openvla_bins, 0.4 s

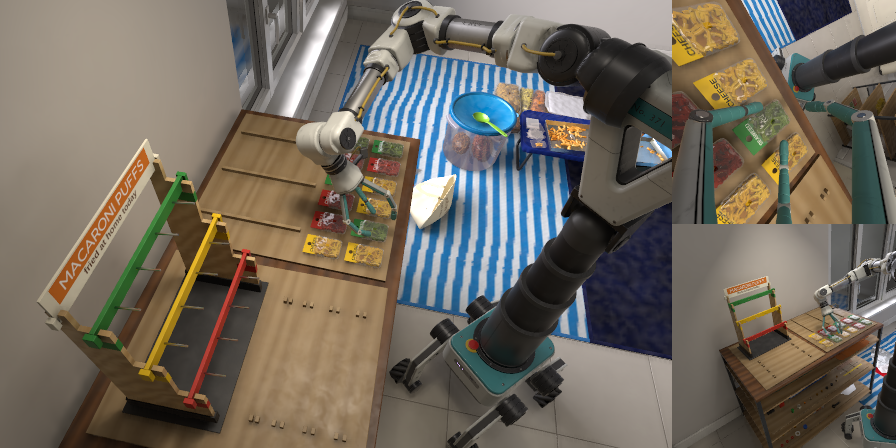R 110 -11 1227, 53 62 58, 22 56 -80, 74, tips 0 -43 200, 38 22 200, -38 22 200. Base. Camera 1020, 4 -62 -79

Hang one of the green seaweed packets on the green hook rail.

128 129 129 128 128 128 109 128 128 128 128 128 128 128 128 128 128 128 128
